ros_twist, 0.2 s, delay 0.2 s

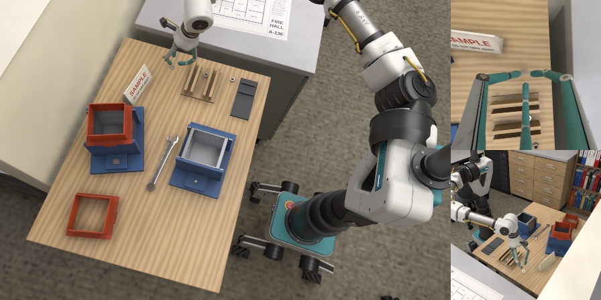R 729 -319 56, 32 -6 -94, -48 -87 -11, 25, tips 0 -19 200, 16 9 199, -17 9 199. Base. Camera 421 319 987, 2 -37 -93, -95 -31 10

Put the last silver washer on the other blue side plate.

twist: {linear: {x: 0.015, y: -0.004, z: -0.066}, angular: {x: 0.07, y: 0.54, z: 0.00}}
gripper: {position: 0.026}
thumb: {thumb_x: 0.000, thumb_y: 0.000, thumb_z: 0.000}
index: {index_x: 0.000, index_y: 0.000, index_z: 0.000}
middle: {middle_x: 0.000, middle_y: 0.000, middle_z: 0.000}
cmd_vel: {linear: {x: 0.000, y: 0.000}, angular: {z: 0.00}}
